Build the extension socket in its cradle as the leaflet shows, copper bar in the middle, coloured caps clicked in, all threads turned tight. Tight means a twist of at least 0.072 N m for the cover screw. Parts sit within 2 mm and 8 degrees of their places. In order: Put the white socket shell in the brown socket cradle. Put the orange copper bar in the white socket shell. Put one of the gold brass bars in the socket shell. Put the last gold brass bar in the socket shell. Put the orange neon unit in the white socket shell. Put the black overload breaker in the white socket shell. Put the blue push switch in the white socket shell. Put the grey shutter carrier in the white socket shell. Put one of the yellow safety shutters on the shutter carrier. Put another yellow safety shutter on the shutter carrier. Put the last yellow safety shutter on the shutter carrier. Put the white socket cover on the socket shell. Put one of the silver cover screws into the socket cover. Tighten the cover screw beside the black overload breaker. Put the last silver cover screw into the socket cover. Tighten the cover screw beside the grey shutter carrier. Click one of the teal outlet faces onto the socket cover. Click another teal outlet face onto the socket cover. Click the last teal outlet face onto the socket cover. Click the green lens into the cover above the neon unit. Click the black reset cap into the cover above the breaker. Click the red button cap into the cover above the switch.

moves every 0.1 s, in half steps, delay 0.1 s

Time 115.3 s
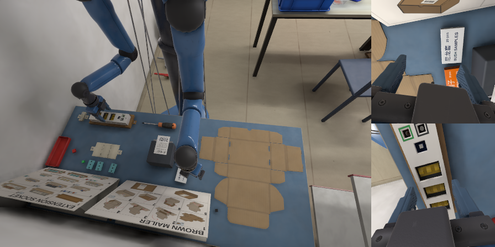C563 R361714376500600500468500405066e404668441 L483706292500600500413500550094e490669369

R423500522500558500495
R415500522502560499500
R411500523502560501495
R411500523501558502500
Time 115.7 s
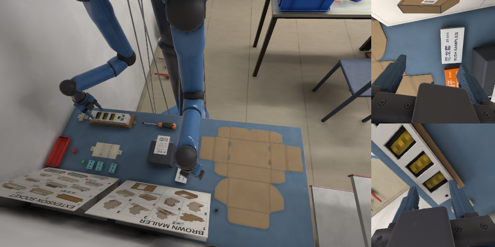C563 R344714380501600500430501429052e400669433 L483706292500600500413500550094e490669369

R411500523501558502495
R413500523501558502500
R426506519500558500495
R442514517500556500500
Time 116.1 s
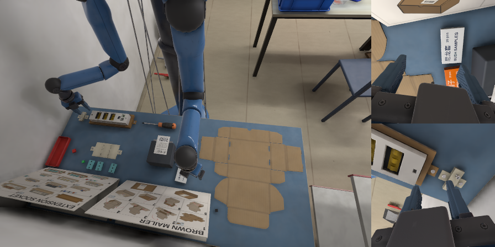C563 R325715385500600499406500466042e390669426 L483706292500600500413500550094e490669369

R464518512502548501495
R483518505502538501500
R494512500501520502495
R500504500500506500500
